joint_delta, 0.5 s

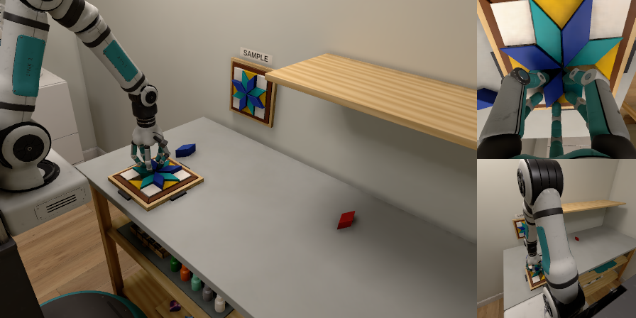R joints -4 14 133 0 32 -118, 436 23 50, 1 -1 -100, -52 85 -1, 43, tips 0 -33 147, 31 -10 146, 14 19 147, -19 26 146, -32 -11 147. Torso joints 622. Base. Camera -139 -892 722, 64 57 -52, 68 -73 4

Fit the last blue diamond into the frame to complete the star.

R498501460499540551510t500498499i503499500m507510500r499502500l498499499
